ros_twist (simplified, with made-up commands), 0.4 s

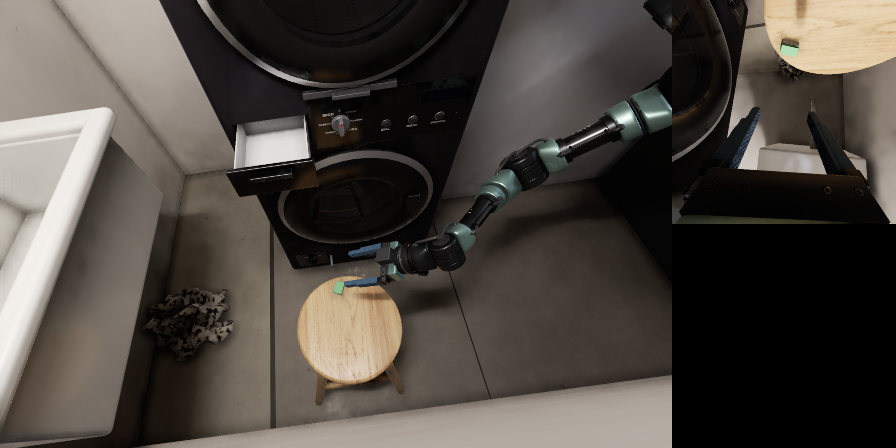R 722 114 609, 79 -22 -58, 27 96 0, 70. Camera 738 425 1338, 1 -52 -85, -99 11 -8

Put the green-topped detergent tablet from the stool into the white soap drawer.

twist: {linear: {x: -0.001, y: 0.001, z: -0.085}, angular: {x: 0.00, y: 0.00, z: 0.00}}
gripper: {position: 0.070}
